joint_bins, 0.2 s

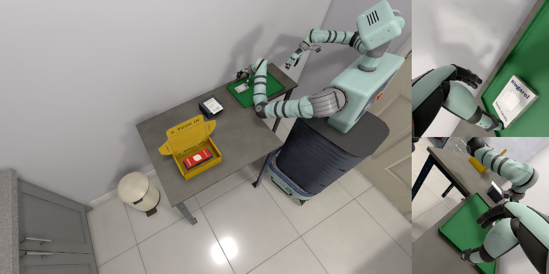R joints 48 60 -38 117 112 -70 -7, 428 -122 942, 2 14 -99, 17 98 14, 52, tips 12 7 104, 18 71 106, 4 71 105. L joints 51 24 -32 90 45 -107 60, 601 148 881, 5 30 -95, -99 15 0, 71, tips 13 3 105, 17 -81 105, 3 -81 106. Torso joints 237. Base. Camera -77 962 1852, 44 -29 -85, -65 -76 -7

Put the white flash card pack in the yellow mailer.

128 128 128 128 128 128 128 166 128 128 128 128 128 128 128 128 128 121 129 119 118 113 155 122 217 128 128 128 128 129 128 128 128 128 128 128 128 128
